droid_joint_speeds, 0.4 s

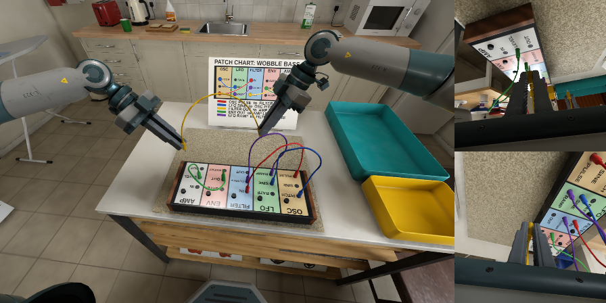R joints 96 35 -89 98 -67 75 -40, 590 -64 181, -13 41 -90, -98 -21 4, 10. L joints 89 63 -88 114 -53 63 -57, 506 190 179, -11 -70 -71, 99 -16 1, 11. Torso joints 689. Base. Head 6 47. Camera 135 9 564, 67 7 -74, 10 -100 0

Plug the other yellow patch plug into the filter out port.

[-0.35, 0.20, 0.15, 0.27, 0.25, -0.32, -0.46, 1.00, -0.04, 0.04, -0.08, 0.38, -0.17, -0.23, 0.17, 1.00, -0.006, 0.000, 0.000, 0.000, 0.00, 0.00]
